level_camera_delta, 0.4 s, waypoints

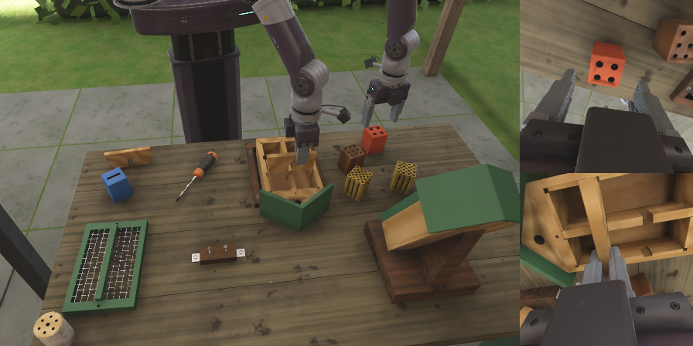R 105 645 688, 0 100 0, -13 0 99, 12. L 340 650 851, 0 100 0, -96 0 -27, 78. Base. Camera 763, 0 71 70, 100 0 0

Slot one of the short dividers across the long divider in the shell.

R500523499500500500495 L500500500 B500500500
